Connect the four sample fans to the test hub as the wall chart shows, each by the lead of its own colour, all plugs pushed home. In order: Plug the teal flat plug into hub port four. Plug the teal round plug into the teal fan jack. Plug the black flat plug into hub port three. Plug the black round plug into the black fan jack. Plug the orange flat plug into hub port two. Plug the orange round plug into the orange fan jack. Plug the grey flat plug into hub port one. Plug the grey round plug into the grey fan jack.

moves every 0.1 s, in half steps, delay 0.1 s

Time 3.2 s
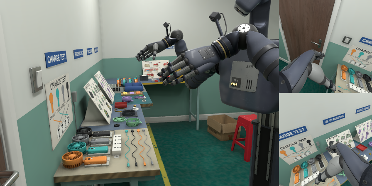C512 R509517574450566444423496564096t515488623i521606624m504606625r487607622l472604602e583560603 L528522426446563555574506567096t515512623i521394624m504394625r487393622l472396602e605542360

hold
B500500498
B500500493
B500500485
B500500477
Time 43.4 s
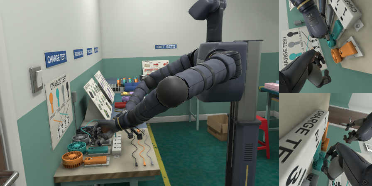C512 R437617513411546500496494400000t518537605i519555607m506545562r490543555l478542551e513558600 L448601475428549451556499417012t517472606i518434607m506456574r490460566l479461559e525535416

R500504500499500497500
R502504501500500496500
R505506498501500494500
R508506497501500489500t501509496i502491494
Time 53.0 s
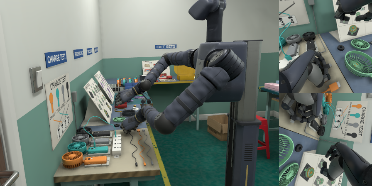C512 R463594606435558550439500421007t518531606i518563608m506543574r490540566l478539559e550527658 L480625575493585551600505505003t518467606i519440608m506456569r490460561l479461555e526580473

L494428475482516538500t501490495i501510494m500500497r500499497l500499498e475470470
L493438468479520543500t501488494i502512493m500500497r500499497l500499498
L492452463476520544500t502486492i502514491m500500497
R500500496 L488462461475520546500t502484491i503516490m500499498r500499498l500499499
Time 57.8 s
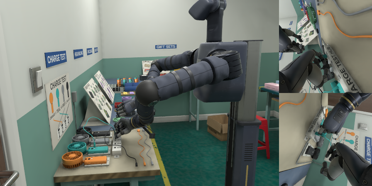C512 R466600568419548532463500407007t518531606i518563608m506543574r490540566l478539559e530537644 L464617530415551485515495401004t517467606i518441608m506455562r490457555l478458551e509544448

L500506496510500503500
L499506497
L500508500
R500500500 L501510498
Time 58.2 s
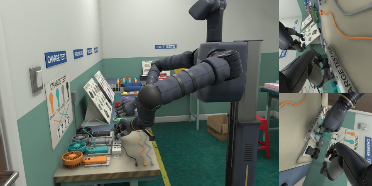C512 R466600568419548532463500407007t518531606i518563608m506543574r490540566l478539559e530537644 L464618530414550487515500401004t518467607i518441608m506455562r490457555l478458551e510546446

L500514496
L500518496
L503522495
L502522496
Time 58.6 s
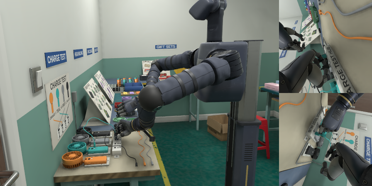C512 R466600568419548532463500407007t518531606i518563608m506543574r490540566l478539559e530537644 L464618530414550488515500401004t517467607i518440608m506455562r490457555l478458551e510547446

L502524496
L500522496
L501520494
hold
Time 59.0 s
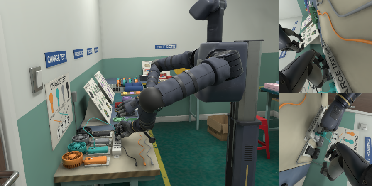C512 R466600568419548532463500407007t518531606i518563608m506543574r490540566l478539559e530537644 L464620530414550488514501401004t516467606i518440608m506455562r490457555l478458551e511548446

hold
hold
L500510496t502489495i502511494e498496504
L500502496t500501500i500501500e496490503
L499500497t500502500i500499500
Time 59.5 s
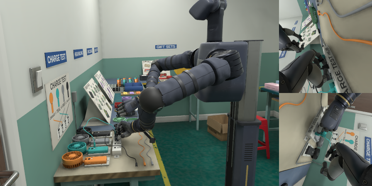C512 R466600568419548532463500407007t518531606i518563608m506543574r490540566l478539559e530537644 L464620530414550488514500401004t516467606i518440609m506455562r490457555l478458551e510547446

L499498497t500503500i500497500
hold
L500496500
L504492500t500499500
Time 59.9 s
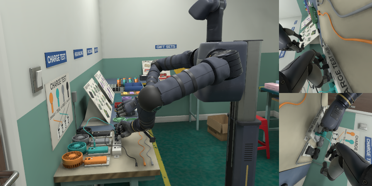C512 R466600568419548532463500407007t518531606i518563608m506543574r490540566l478539559e530537644 L464620530415551487515500401008t516470606i518438609m506455562r490457555l478458551e510547446

L513484502t500499500
L522470500
R501500498498500499500 L529454494t501500500i500499500m500501504r500501502l500501501
R505500489494504495500 L531436482501498498500m500502507r500502506l501502505e499456470
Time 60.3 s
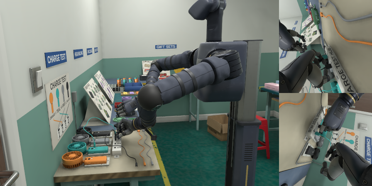C512 R466600568419549532463500407007t518531606i518563608m506543574r490540566l478539559e530537644 L468614530415551487515500401008t516469606i518437609m506455562r490457556l478458551e510543444

R511498474489508490500 L529426463501496498500i500500499m500501508r500502504l500502504e504448460
R517496452478514485500 L522436437500490500500t501500500m500501507r500503504l501502504e515452443
R521494435470518479500 L515452414501484498500t501503500i499498499m500500505r500502504l501501504e527462435
R524494425466522474500 L508470397502478496500e539472425
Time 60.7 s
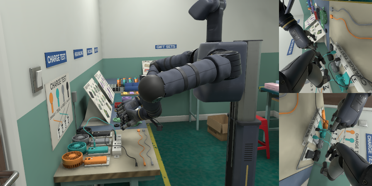C512 R469600561426560531455492411007t518531606i518563608m506543574r490540566l478539559e526539639 L473600519416551483520500402007t517469606i518437608m506457571r490460561l478461555e513533431

R527496422463524471500e466518452 L503484385502472496500m500500502l500499503e547482423
R526496424462524473500e470522452 L503492381501470498500i500499500r500500502l500500502e552486425
R525494426462522473500e476526453 L503492381499470497500e566498423
R526496424462522473500e480530455 L502492383500470496500r500499501e576504422
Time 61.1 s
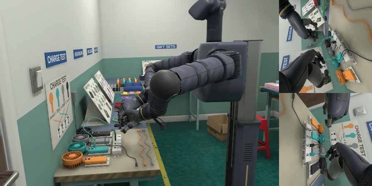C512 R475600543446581523437480425007t518531606i518563608m506543574r490540566l478539559e519544628 L474597493422553467539501408011t517472606i517434608m506457574r490461565l478461559e526530414

R526496424462524473500e482532451 L503494381502472496500r500499501e578494431
R525498426462524473500 L501492380501472498500e576484439
R525498426462524473500 L500492382501470498500e576482446
R524498427462524473500 L502492387502472496500e572482457
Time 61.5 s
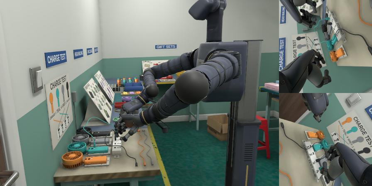C512 R481600526468595505420476444007t518531606i518563608m506543574r490540566l478539559e516552617 L475595466432556452558501419011t517472606i518434608m506457574r490460566l479461560e543528400

R526498428462522473500 L502492396500474496500
R526500428462522473500 L500494422499480497500
R526500428462522473500 L500496449500488500500
R523508431464522473500e511544454 L501498476500494500500
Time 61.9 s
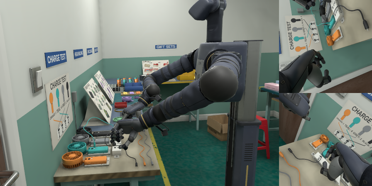C512 R487600511486598483409480463007t518531606i518563608m506543574r490540566l478539559e516560609 L476594447442558442571500429011t517472606i518434608m506457574r490460566l479461560e553526395

R521518435468522475500e517544457 L499500493
R516534441470518479500e525548463
R511552450475514483500e528550469
R507562459480512486500e531548473
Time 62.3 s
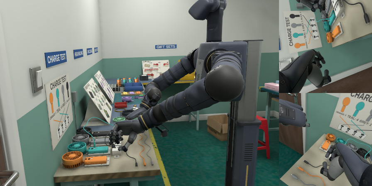C512 R492605494501591458402493484007t518531606i518563608m506543574r490540566l478539559e521573598 L475594443444558441572500431011t517472606i518434608m506457574r490460566l479461560e555525394

R504560464483510489500e530542475
R502546474487508491500e525530481
R502532483492506494500e517518488
R502514492
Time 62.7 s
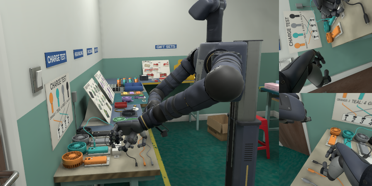C512 R493616487505586449400500491007t518531606i518563608m506543574r490540566l478539559e526579594 L475594444444558441572500431011t517472606i518434608m506457574r490460566l479461560e555525394

hold
R499500502
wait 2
R500500500
R501504494499500497500
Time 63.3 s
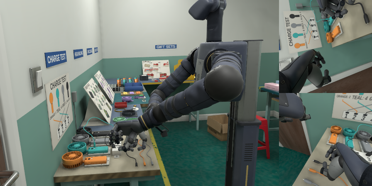C512 R493618486505585447400500492007t518531606i518563608m506543574r490540566l478539559e527580593 L475594444444558441572500431011t517472606i518434608m506457574r490460566l479461560e555525394

R499512484499502493500
R498522472501502489500
R499530462501502485500
R500534464501502485500
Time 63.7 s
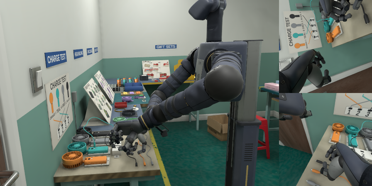C512 R493622480511584447401509493007t518531606i518563608m506543574r490540566l478539559e527580587 L475594444444558441572500431011t517472606i518434608m506457574r490460566l479461560e555525394

R499532475501502489500
R499524488500502496500
R502516496
R498512499500500504500
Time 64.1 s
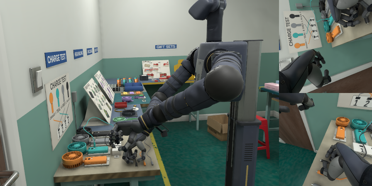C512 R493628476515584447401514494007t518531606i518563608m506543574r490540566l478539559e528582582 L475594444444558441572500431011t517472606i518434608m506457574r490460566l479461560e555525394

R491508500498500513500e500502500
R488506501498500517500
R488506501500500518500
R494506499500500513500
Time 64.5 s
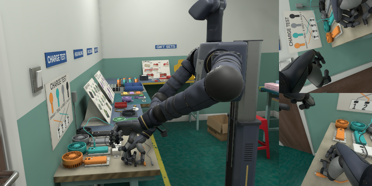C512 R491630476505585447400503494007t518531606i518563608m506543574r490540566l478539559e529583583 L475594444444558441572500431011t517472606i518434608m506457574r490460566l479461560e555525394

hold
R500502500
hold
hold
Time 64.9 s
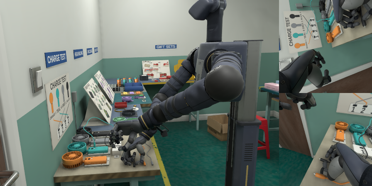C512 R490630476503585447400500494007t518531606i518562608m506543574r490540566l478539559e530583582 L475594444444558441572500431011t517472606i518434608m506457574r490460566l479461560e555525394

R501502498
R501502494t500504500i501496500
Rt500505500i501495500
hold
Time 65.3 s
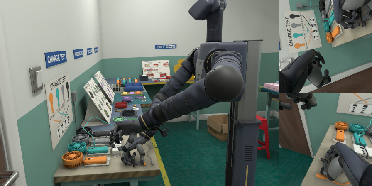C512 R490630475503585447400500494004t518533606i518561608m506543574r490540566l478539559e530583582 L475594444444557441572500431011t517472606i518434608m506457574r490460566l479461560e555525394

Ri500495500
Ri500495500
Rt500497500i500499500
Rt500505497i501494496m500500498r500500499l500500499
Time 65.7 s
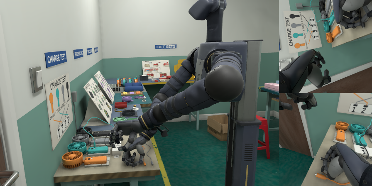C512 R490630475503585447400500494000t518535606i519556608m506543574r490540566l478539559e530583582 L475594444444558441572500431011t517472606i518434608m506457574r490460566l479461560e555525394

Rt502514491i503488491m500500497r500500497l501500497
R500500500t503520488i504483488m500500497
R500492500499500502500t502517490i503485490m500500497r500500497
R498482504500500504500t502514492i503487492m500500497r500500497l501501498
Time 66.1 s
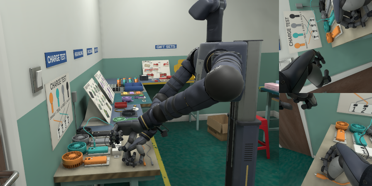C512 R490630475503585447400500494000t518537605i519555607m506544571r490540563l479539557e530583582 L475594444444558441572500431011t517472606i518434608m506457574r490460566l479461560e555525394

R495460511504496511500t501511494i502488493m500500497l501500498
R489440522507492521500t500508496i501491495m500500497r500500497l500500498e475476523
R479432539513490533500m500500497r500500497l500500498
R469434554516488541500t501509495m500500497l500500498
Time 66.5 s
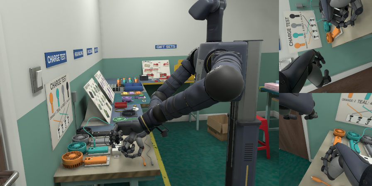C512 R487618480492587452402484489000t518537605i519555607m506544567r490540560l479540554e526579587 L475594444444558441572500431011t517472606i518434608m506457574r490460566l479461560e555525394

R460446567518486545500t501511494i502489493m500500497r500501497l500501498
R457458575520484545500t502513493i503487492m500500497l500501498e480464573 L501500503
R454466580519484547500t502515491i503485490m500501498e487462576 L495500515500502500500
R453470582517484546500m500501498r500501499l500501499e497466579 L488502534500506500500
